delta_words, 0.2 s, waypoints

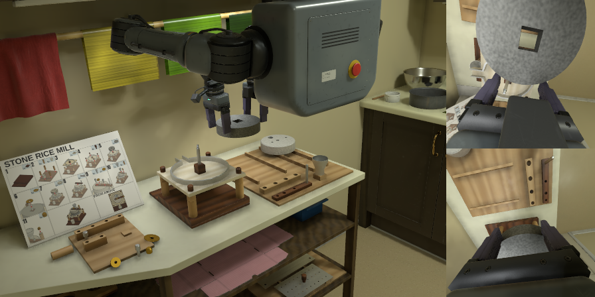R 89 478 1489, -5 100 -4, 60 -1 -80, 82. L -44 479 1394, 6 100 3, 57 -1 -82, 81. Base. Camera 776, -2 37 93, 100 6 0

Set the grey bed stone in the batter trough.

R left 13 up 6 near 8 tipnear 2 tipleft 3 close 1 L right 13 up 6 away 11 tipaway 2 tipright 2 close 1 B495593500
